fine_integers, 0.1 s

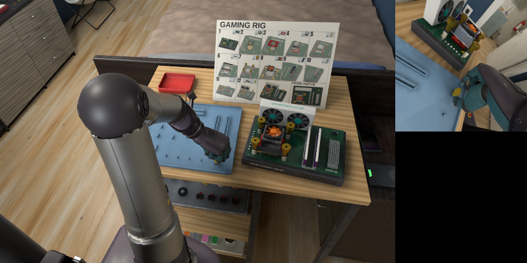R 423 -7 43, 0 0 -100, 12 -99 0, 15, tips 15 25 124, 15 68 126, 6 44 74, -10 40 66, -21 39 59. Base. Camera -109 -193 774, 62 28 -73, 33 -94 -8
42321,-660,4336,-31354,-1960,19,1544,1520,2545,12424,1509,6807,12574,615,4372,7438,-989,4025,6632,-2134,3886,5944,0,0,0

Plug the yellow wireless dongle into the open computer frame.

42300,-656,3799,-31351,-1951,6,1569,1529,2458,12451,1480,6854,12577,676,4369,7398,-992,4029,6650,-2105,3903,5856,14,14,3
